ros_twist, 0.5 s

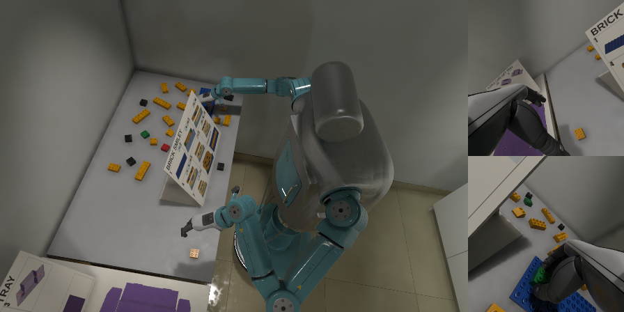R 403 -545 26, 1 0 -100, 96 -27 1, 27, tips 14 23 124, 21 65 126, 4 66 125. L 455 171 247, -1 0 -100, -100 0 1, 96, tips 15 12 123, 21 -106 124, 4 -106 125. Base. Camera 502 516 1232, -16 -53 -83, -99 12 11

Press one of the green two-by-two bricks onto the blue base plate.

right_twist: {linear: {x: -0.003, y: 0.004, z: 0.057}, angular: {x: 0.00, y: -0.02, z: 0.17}}
right_gripper: {position: 0.043}
right_thumb: {thumb_x: -0.002, thumb_y: -0.021, thumb_z: 0.000}
right_index: {index_x: 0.000, index_y: 0.027, index_z: 0.001}
right_middle: {middle_x: 0.000, middle_y: 0.023, middle_z: 0.000}
left_twist: {linear: {x: 0.000, y: 0.000, z: 0.000}, angular: {x: 0.00, y: 0.00, z: 0.00}}
left_gripper: {position: 0.096}
left_thumb: {thumb_x: 0.000, thumb_y: 0.000, thumb_z: 0.000}
left_index: {index_x: 0.000, index_y: 0.000, index_z: 0.000}
left_middle: {middle_x: 0.000, middle_y: 0.000, middle_z: 0.000}
cmd_vel: {linear: {x: 0.000, y: 0.000}, angular: {z: 0.000}}
